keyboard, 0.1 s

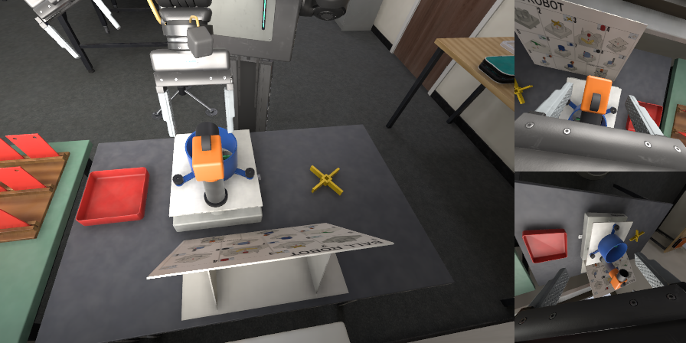R -379 295 594, 55 79 -26, 76 -36 54, 110. L -83 294 304, 6 91 -40, -99 0 -14, 88. Base. Camera 667, 4 81 58, 100 -5 0

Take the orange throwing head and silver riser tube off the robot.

R> d3 f14 s3 i3 e1 j2
